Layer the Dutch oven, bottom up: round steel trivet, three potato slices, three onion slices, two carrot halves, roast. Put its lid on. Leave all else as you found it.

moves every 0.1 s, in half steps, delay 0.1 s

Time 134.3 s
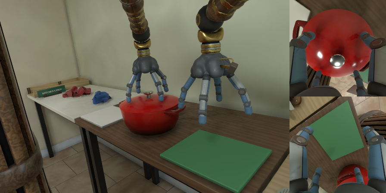C516 R551561410499600500415499553195t500390679i610500679m500610679r390500679e555454312 L499562484501600501587498549194t500606679i606500679m500392679r394500679e481443393

Lt500503500
hold
Lt500499500
L497500501
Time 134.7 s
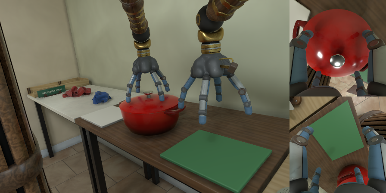C516 R551561410499600500415499553195t500390679i610500679m500610679r390500679e555454312 L499562484501600501587498549195t500610679i610500679m500391679r390500678e481443393

L498504499
L498502499
L497494501
L497490501
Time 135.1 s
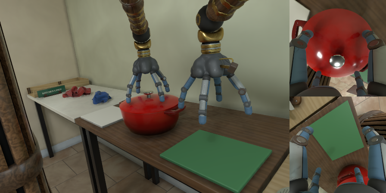C516 R551561410499600500415499553195t500390679i610500679m500610679r390500679e555454312 L499562484501600501587499549195t500610679i610500679m500391679r390500678e481443393

L497490501
L496490500
L496486500
L497478501
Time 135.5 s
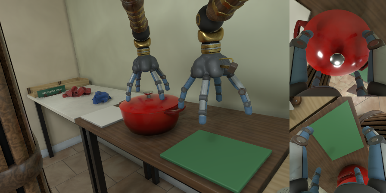C516 R551561410499600500415499553195t500390679i610500679m500610679r390500679e555454312 L499560484501600501587498549195t500610679i610500679m500391679r390500678e481442392

L497468501
L497450505
L496430514
L496420530
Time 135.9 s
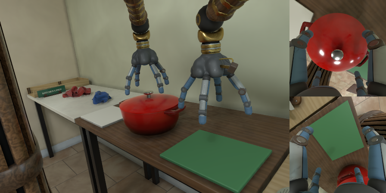C516 R551561410499600500415499553195t500390679i610500679m500610679r390500679e555454312 L500551485502600501587498549195t500610679i610500679m500391679r390500678e482438391

L496420546499500502500
L494424557
L493430559
L494444550499500502500
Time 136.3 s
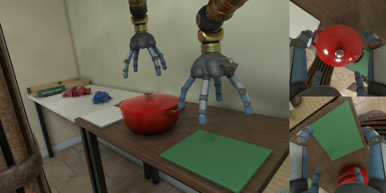C516 R551561410499600500415499553195t500390679i610500679m500610679r390500679e555454312 L499534495501600501587499549195t500610679i610500679m500391679r390500678e488430395

L495460532
L495476516
L496490507
hold
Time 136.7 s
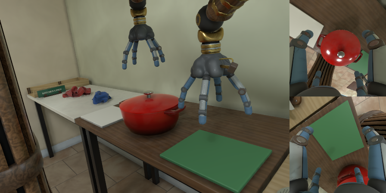C516 R551561410499600500415499553195t500390679i610500679m500610679r390500679e554454312 L498526501500600500587500549195t500610679i610500679m500391679r390500678e492427401

hold
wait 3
L497500501
hold
L496500502
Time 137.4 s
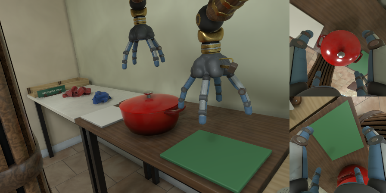C516 R551561410499600500415499553195t500390679i610500679m500610679r390500679e554454312 L499526501500600501587500549195t500610679i610500679m500391679r390500678e492427401

hold
L497500501
hold
hold
